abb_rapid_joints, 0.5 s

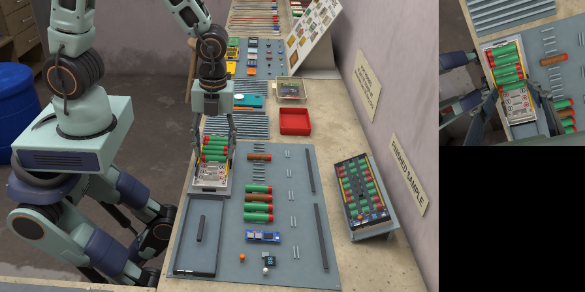R joints 9 11 7 134 -2 35 -90, 357 -12 856, -1 1 -100, 100 -1 -1, 71. Torso joints 282. Camera 439 -811 1421, -7 82 -57, 100 8 -1
MoveAbsJ [9.2,10.8,7.2,134.4,-1.6,35.3,-89.9], vmax, fine, tool0;
g_MoveTo 70.6;
Set_torso [281.7];

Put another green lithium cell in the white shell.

MoveAbsJ [9.6,9.7,7.2,133.2,-1.3,37.6,-90.6], vmax, fine, tool0;
g_MoveTo 74.9;
